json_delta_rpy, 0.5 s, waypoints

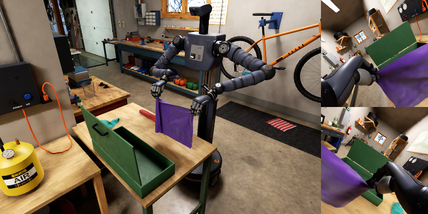R 531 -12 337, 44 20 -87, 87 13 47, 0, tips 17 46 121, 19 60 126, 4 55 125, -13 51 122, -27 54 109. L 532 309 338, 45 -17 -88, -88 7 -47, 0, tips 15 -42 125, 22 -52 126, 3 -48 125, -13 -47 122, -28 -49 110. Base. Camera 1371 953 926, -59 -66 -46, -74 68 -2

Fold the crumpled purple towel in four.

{"right": {"position": {"x": -2.4, "y": -1.9, "z": 0.1}, "rotation": {"roll": 6.4, "pitch": 0.9, "yaw": -1.6}, "thumb": {"thumb_x": 1.6, "thumb_y": 19.5, "thumb_z": -10.0}, "index": {"index_x": 1.0, "index_y": -19.4, "index_z": -8.0}, "middle": {"middle_x": 0.8, "middle_y": -5.6, "middle_z": -3.0}, "ring": {"ring_x": 0.0, "ring_y": 0.4, "ring_z": 0.0}, "little": {"little_x": 0.0, "little_y": -0.1, "little_z": 0.0}}, "left": {"position": {"x": -2.1, "y": 1.1, "z": -0.5}, "rotation": {"roll": 2.6, "pitch": 0.4, "yaw": 1.9}, "thumb": {"thumb_x": 3.9, "thumb_y": -30.5, "thumb_z": -15.8}, "index": {"index_x": -3.7, "index_y": 21.9, "index_z": -10.4}, "middle": {"middle_x": 1.2, "middle_y": 6.6, "middle_z": -3.5}, "ring": {"ring_x": 0.0, "ring_y": -0.5, "ring_z": 0.0}, "little": {"little_x": 0.1, "little_y": 0.0, "little_z": 0.0}}}
